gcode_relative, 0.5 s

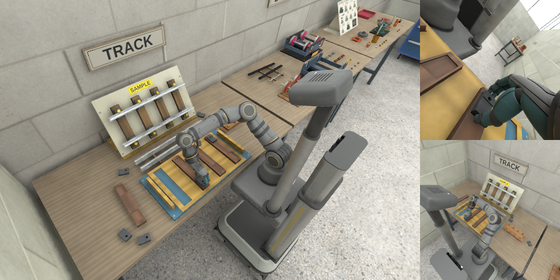R 237 336 44, -1 3 -100, -100 2 1, 43, tips 13 9 105, 18 65 105, 3 65 105. Base. Camera -190 747 969, 46 -49 -74, -69 -72 4

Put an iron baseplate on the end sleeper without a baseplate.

G91 G1 X-0.2 Y-0.1 Z5.8 A0.0 B0.0 C0.0 S54.6
M100 (thumb) -0.2 -14.1 0.0
M100 (index) 0.1 13.1 0.2
M100 (middle) -0.1 11.0 0.4
